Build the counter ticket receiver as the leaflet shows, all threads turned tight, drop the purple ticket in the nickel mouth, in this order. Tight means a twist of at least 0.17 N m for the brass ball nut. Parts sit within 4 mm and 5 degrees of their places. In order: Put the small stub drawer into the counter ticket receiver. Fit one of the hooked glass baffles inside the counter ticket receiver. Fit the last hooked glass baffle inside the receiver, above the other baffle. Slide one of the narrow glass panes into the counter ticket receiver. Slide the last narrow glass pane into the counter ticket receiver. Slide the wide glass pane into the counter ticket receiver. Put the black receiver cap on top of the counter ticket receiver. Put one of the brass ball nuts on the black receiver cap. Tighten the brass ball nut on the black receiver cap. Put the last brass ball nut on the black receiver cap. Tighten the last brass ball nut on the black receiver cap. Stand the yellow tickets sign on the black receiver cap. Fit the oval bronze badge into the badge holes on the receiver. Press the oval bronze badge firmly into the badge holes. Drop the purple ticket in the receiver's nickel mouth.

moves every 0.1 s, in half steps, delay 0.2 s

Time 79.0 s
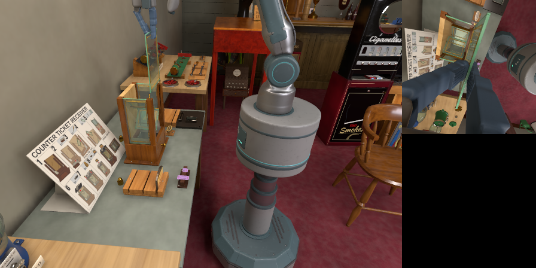C531 R455544508501600500600499491003e548469496

R504512498
R504508500
R502508500
hold
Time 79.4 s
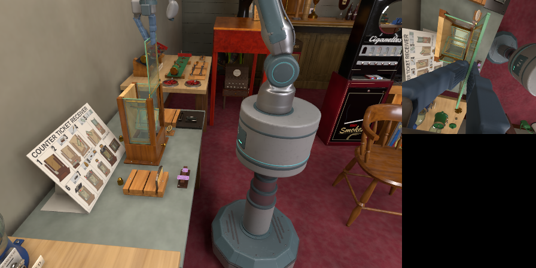C531 R454548508501600500600499491003e547470496

hold
hold
R504520500
R504546500
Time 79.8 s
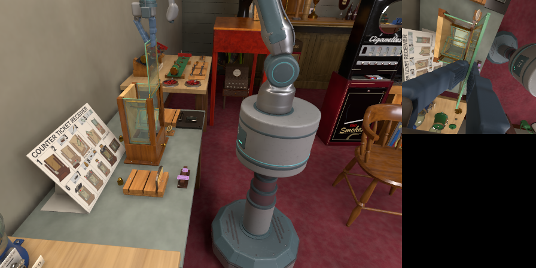C531 R454549508501600500600499491003e547470496

R502570500
R502580498
R504586498
R504586500
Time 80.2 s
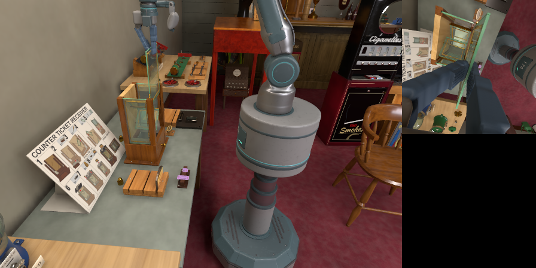C531 R454564508501600500600499491003e544471496

R504586500
R504586500
R502584498
R502580498
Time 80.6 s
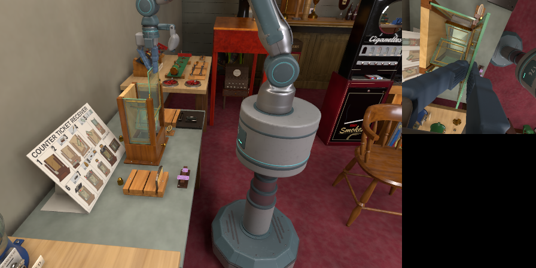C531 R454584508501600500600499491003e537474497

R504570500
R504554500
R504534500
R502520500
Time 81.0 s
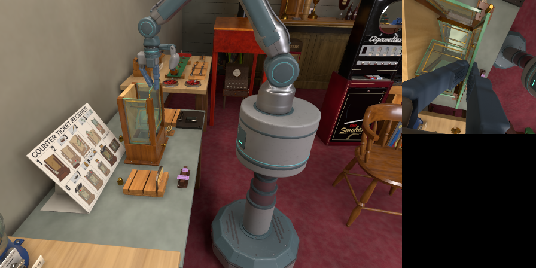C531 R454599508501600500600499491003e530479498

R502514500
R504510498
R504504498
hold
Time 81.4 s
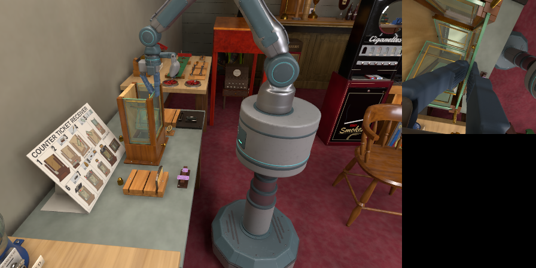C531 R454605508501600500600499491003e528481498

hold
R502500500500500500510
hold
hold
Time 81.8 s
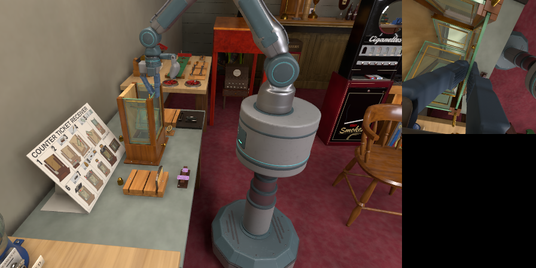C531 R455605508501600500600499491013e528481498

hold
R504486498
R506468497
R512448503498506502500
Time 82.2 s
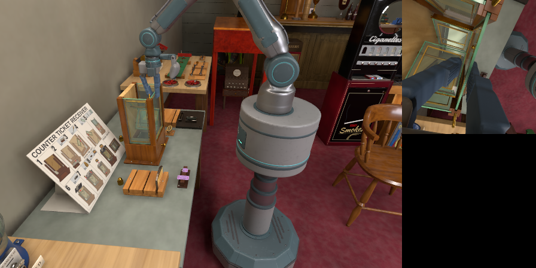C531 R454605508501600500600499491016e528480498

R519438512498516502500
R541452532498530502500
R567482557498544502500
R580514577500552500500
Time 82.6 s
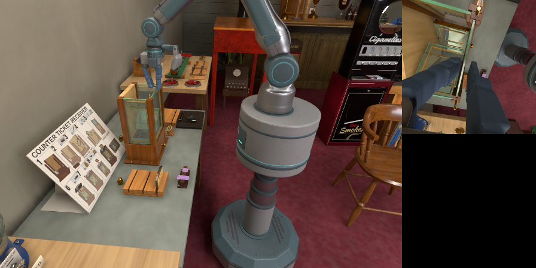C531 R459594511500600499598500479016e537475499

R575540586501550497500
R557558587501546497500
R545570587502544499500
R535576587502542499500
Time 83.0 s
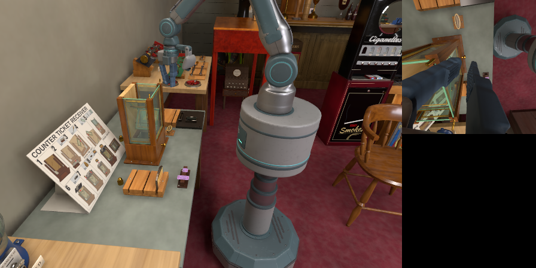C531 R474601529499600499584500445016e542473506

R532580587502540499500
R529580588503540497500
R527580585504538498500
R526582585503538500500
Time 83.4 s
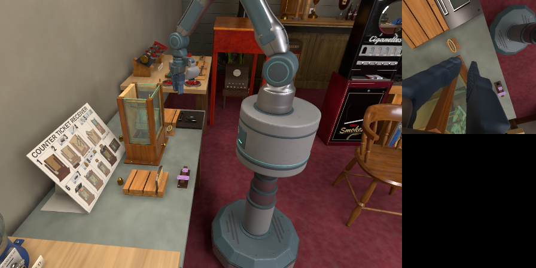C531 R481621550501600499560499420016e534481519

R526582586503538499500
R524582586503540499500
R525582584504540502500
R525584583504538501500
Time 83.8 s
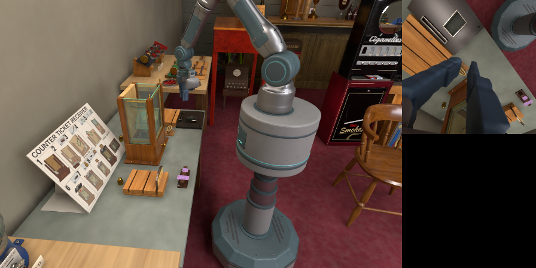C531 R486637566501600500537499407016e528493535

R525584581502538501500
R522582573502538500500
R518574562502536502500
R512560543502528502500
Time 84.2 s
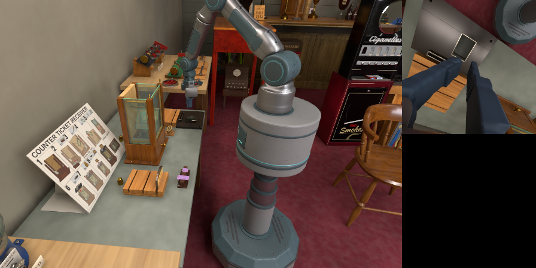C531 R491655584501600500509500400016e525508550

R507546526502520502500
R504528512502514500500
hold
hold
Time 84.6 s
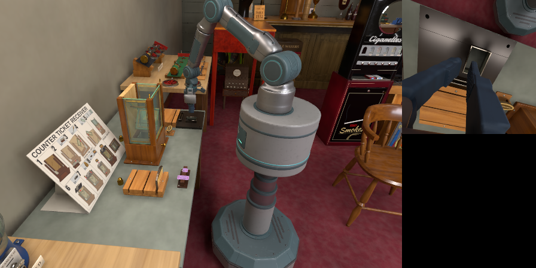C531 R493666591500600500492500400016e524518557

hold
hold
R498522498
R496544496498500502500
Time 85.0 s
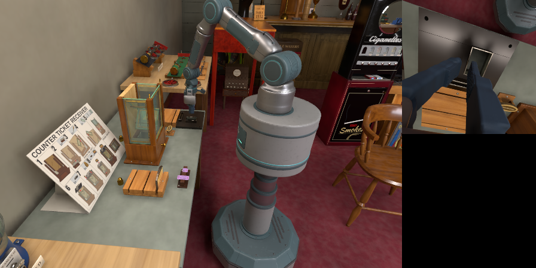C531 R493666591500600500491500400016e524518557

R498552496
R500544500500500500500
R502534502
R502522504
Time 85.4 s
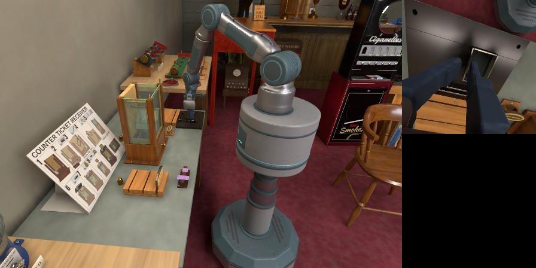C531 R492677591500600499491499400016e522527560

R502510502
hold
hold
R500498500500500500492
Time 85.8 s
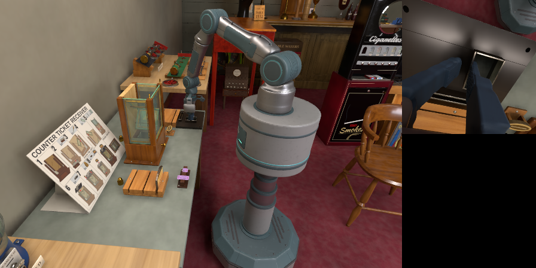C531 R492680591500600500491500400016e521529561

R500498500500500502492
R500498500500500502492
R502498498500500500493
hold
hold
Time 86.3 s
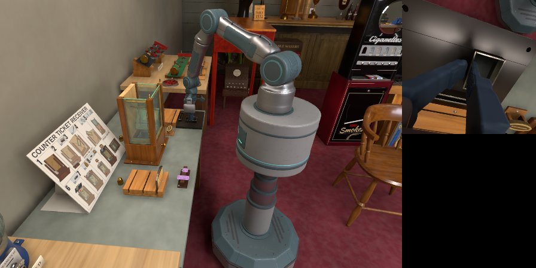C531 R492680591500600500491500400006e521530561

hold
hold
R504486500
R506472499
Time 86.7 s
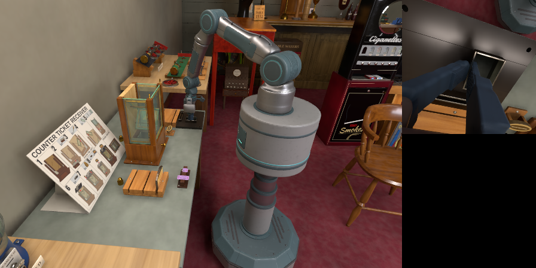C531 R492680591500600499491499400002e521530561

R506452499
R508436495
R497418492
R484402481
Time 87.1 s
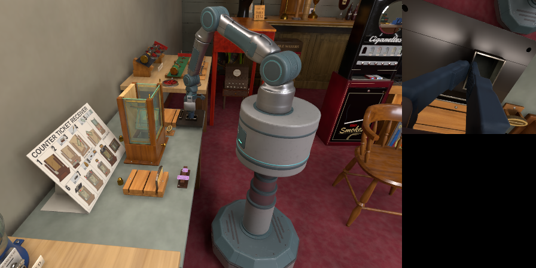C531 R493672591500600500491500400002e523522559

R471390472498502500500
R465384467
R461382466
R460382464498500500500
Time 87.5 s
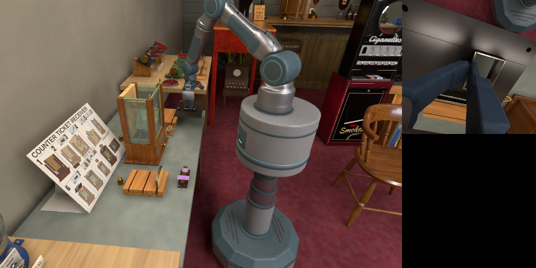C531 R489653587500600499490499400002e526506549

R458382462
R456382460498502500500
R454384460498502500500
R456384460496500502500
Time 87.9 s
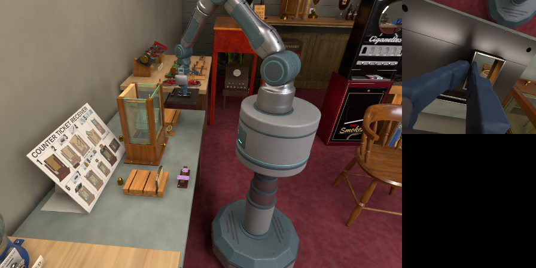C531 R478625578500600498489498401002e530493537

R455384459
R455386456
R450390449
R450396443498500500500
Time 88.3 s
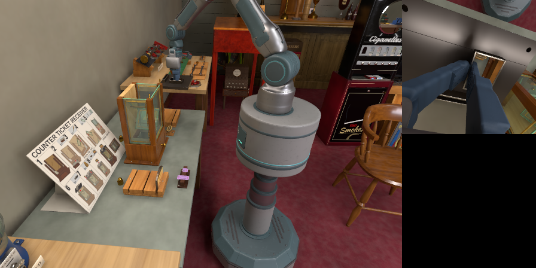C531 R469601570499600496489496401002e534484527

R447410431
R445430415500500502500
R443452399502498502500
R442468392504498500500
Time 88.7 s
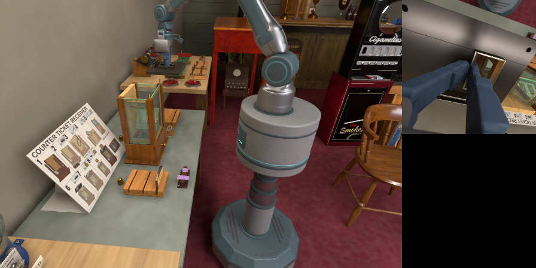C531 R457583555499600496489496401002e535480517

R443480393
R450490398502498502500
R459500414502498502500
R473510432502498500500
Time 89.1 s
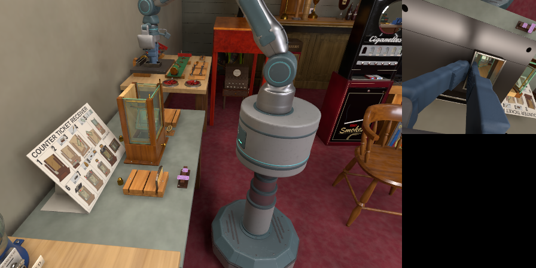C531 R446579535500600498490498401002e530480508

R484518455
R494520474
R501518488500500502500
R503512494
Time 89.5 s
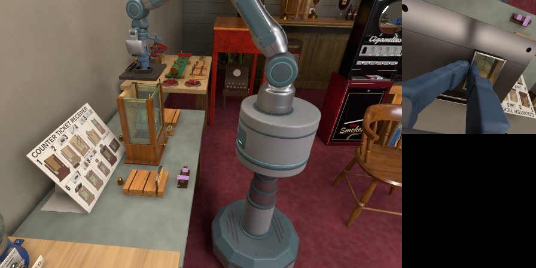C531 R440583522500600500491500400002e526482504

hold
R502498498
hold
hold
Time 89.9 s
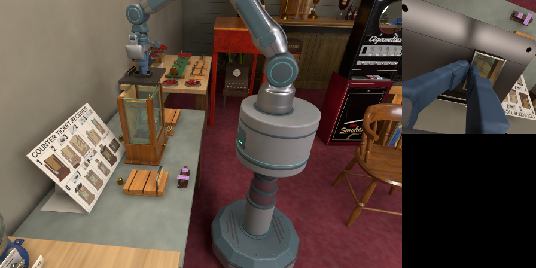C531 R440586521500600500491500400002e526483503

hold
R500496476
R498498454
R497498440
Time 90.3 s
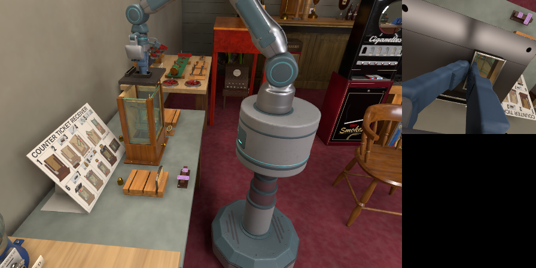C531 R439586520500600500491499400002e526483503

R497498442500500500500
R498500454
R499506466498500500500
R501510484
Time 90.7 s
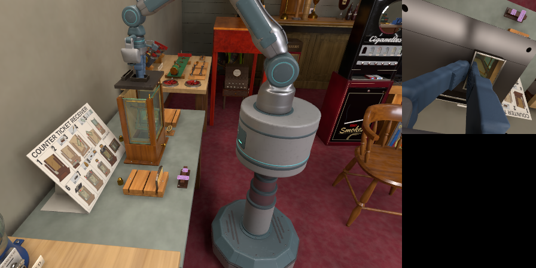C531 R438587508500600500491500400002e525483498

R501512494
R502512500
R502512500
R502506500
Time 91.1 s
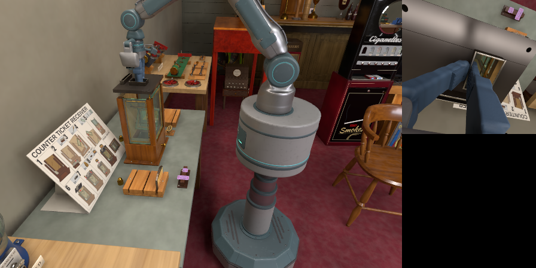C531 R438590506500600499491499400002e524484497

hold
hold
R504504500
R504514500
R502520500
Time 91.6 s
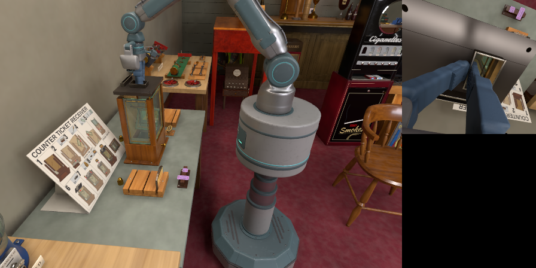C531 R438592506500600499491499400002e523484498

R502516498
R504506498
hold
hold
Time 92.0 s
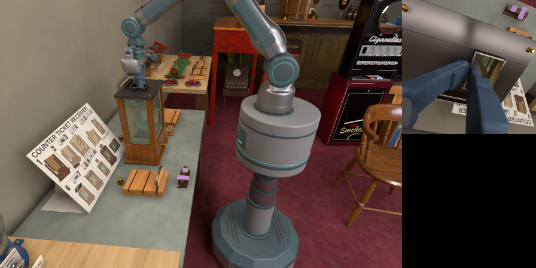C531 R438596506500600499491499400002e521485498

R502496500
R502498500500500500532
hold
hold
hold
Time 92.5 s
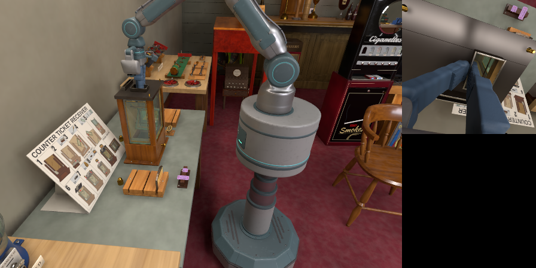C531 R438596506500600499491499400004e521485498

hold
hold
R502504504
R502488500
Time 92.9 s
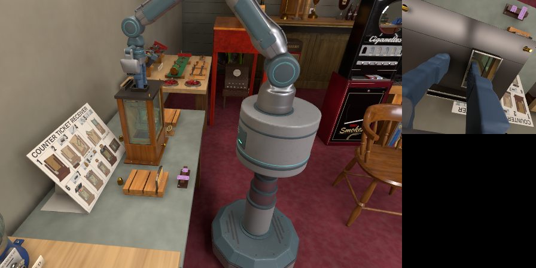C531 R438595506500600500491500400037e522485497

R502466496
R501442484500500500500
R499436466504500500500
R490458429506500499500
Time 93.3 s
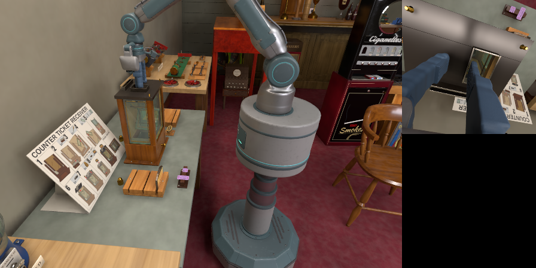C531 R438589505500600500491500400038e524483497

R481482395506500499500
R477506380506500499500
R477518382504500500500
R478534388502500500500
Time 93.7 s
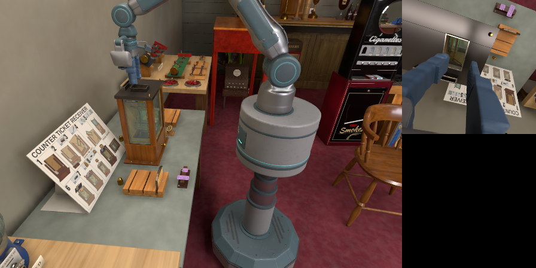C531 R433585482501600505491505401038e522484487

R479548395
R480572411
R482592431
R483608449496500500500
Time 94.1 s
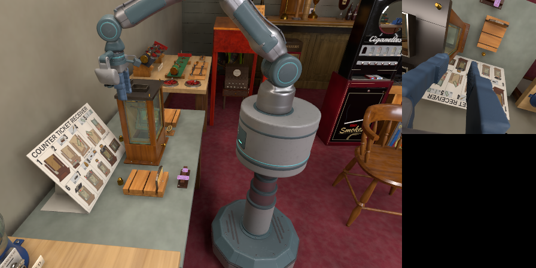C531 R429595462501600506491507401038e514493476

R484614461
R485614467494500503500
R485616469
R486616473496500502500
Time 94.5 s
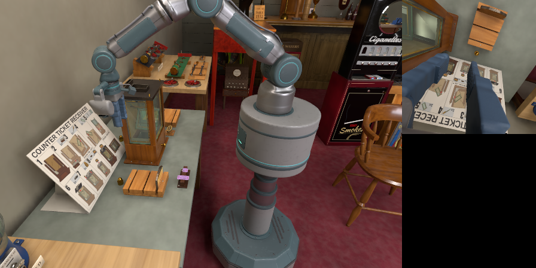C531 R425619452502600505491505401038e504507470

R486618473496500502500
R488616475494500503500
R488614475
R490602481496500502500
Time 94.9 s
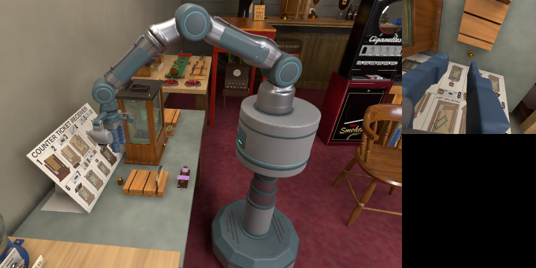C531 R422645446501600502491502400038e496524465

R493588485
R495564492
R498542496498500502500
R500518500
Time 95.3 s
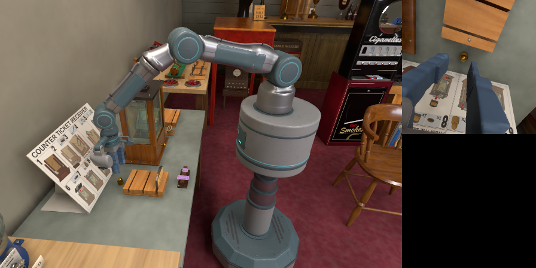C531 R420666441501600501491501400038e491540463

R500504502
hold
hold
hold
hold
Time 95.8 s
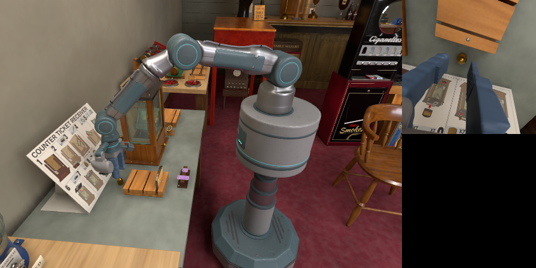C531 R420668441500600500491500400038e491542463

R502496504
hold
R502496504
hold
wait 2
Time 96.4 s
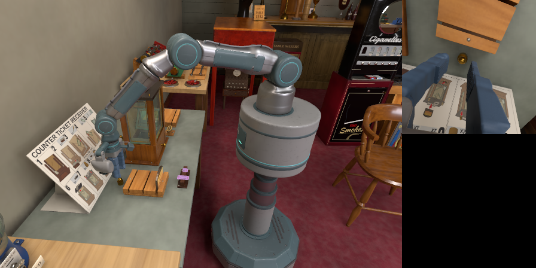C531 R420667442500600500491500400038e491542463

R502520502
R502544502
R502554504
R500546504
R503534506
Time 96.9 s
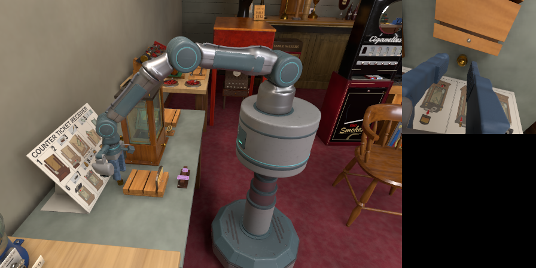C531 R420674442501600500491500400038e489549463

R503522506
hold
R502500504
hold
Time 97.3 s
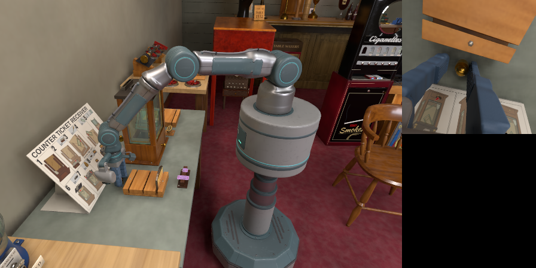C531 R420681443500600500491500400038e489554463

hold
hold
R502496502500500500462
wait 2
R502498500
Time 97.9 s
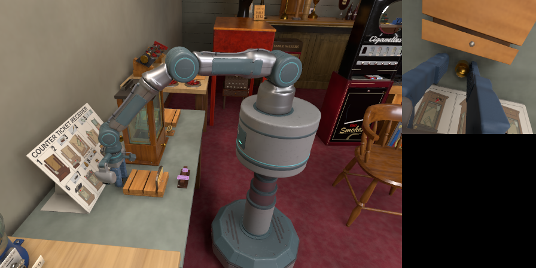C531 R420681443500600500491500400036e489553463

hold
hold
R502494502
R502480502
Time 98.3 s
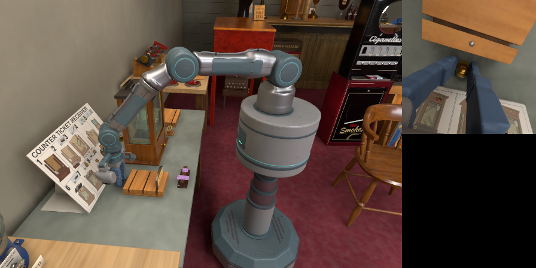C531 R419681443500600500491500400024e489554463

R502460502500494502500
R505432508502472502500
R509406511504446502500
R518390518506428500500
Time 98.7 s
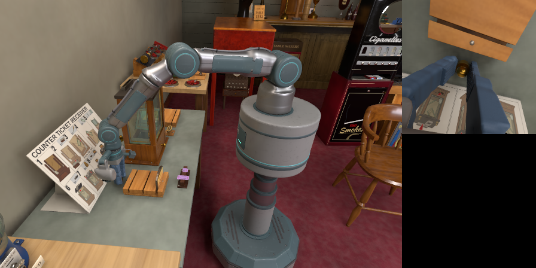C531 R420674443499600501500501400024e490546463

R531384524506418499500
R539384525507416496500
R542384528507418494500
R546386528507418493500
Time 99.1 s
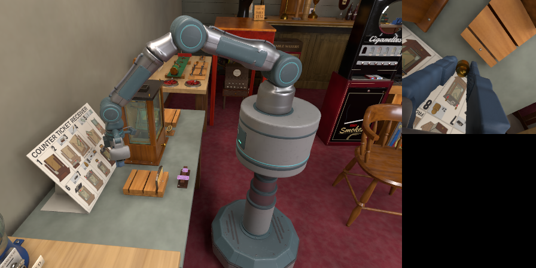C531 R425650447498600504555505416024e497523465

R548386530507418493500
R549386535507418492500
R548388539503420494500
R549392543500420494500
